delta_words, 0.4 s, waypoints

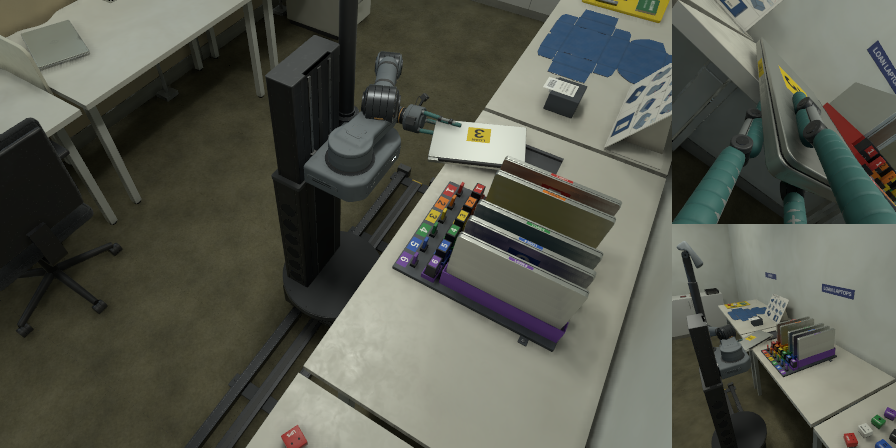R 449 1192 1352, 86 -11 -49, -9 -99 6, 31. Base. Camera 1192, 0 79 61, 100 0 0

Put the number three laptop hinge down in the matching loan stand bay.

R right 48 up 140 near 34 tipaway 13 cw 5 tipleft 1 close 31 B500500500
